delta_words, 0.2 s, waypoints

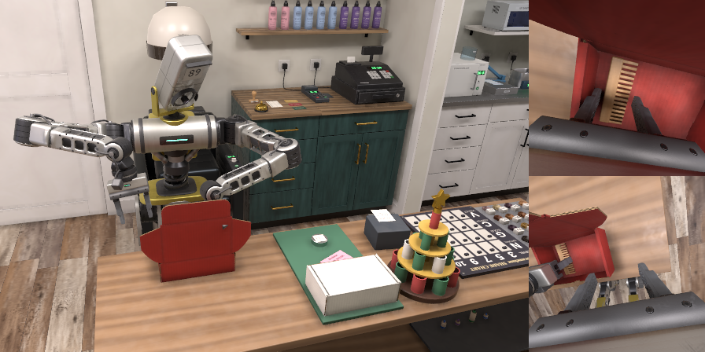R -358 723 1167, 18 97 -13, -95 14 -27, 70. L -131 874 1203, 4 99 -14, -96 0 -28, 52. Base. Camera 906, 1 44 90, 100 -3 0

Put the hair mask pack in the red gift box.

R right 0 L left 1 up 53 tipaway 0 B500500500
